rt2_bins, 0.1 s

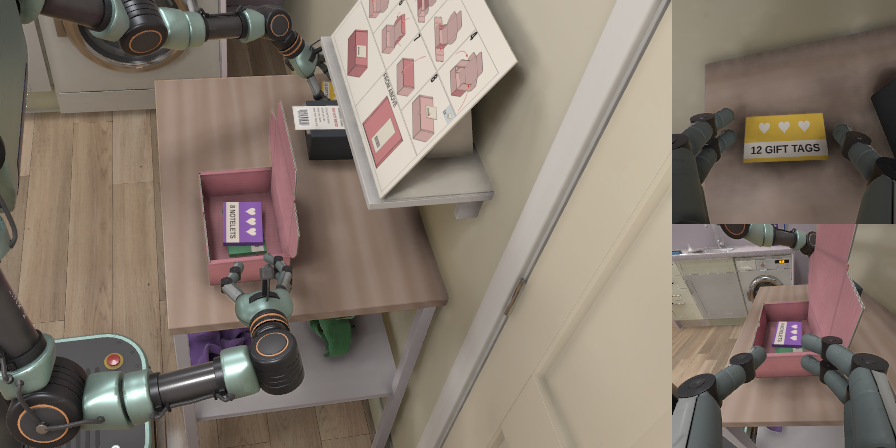R 460 -151 961, -1 95 -31, 100 1 0, 33, tips 0 -26 146, 12 24 147, -12 24 147. L 732 455 821, 64 -9 -76, -25 -96 -9, 95, tips 0 57 145, 12 -55 146, -12 -55 147. Base. Camera 344 -886 1967, 21 61 -76, 97 -20 10

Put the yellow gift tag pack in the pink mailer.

0 128 128 128 128 128 128 190 128 128 128 128 128 128 128 128 128 128 128 128 128 128 128 64 128 128 128 128 128 128 128 128 128 128 128 128
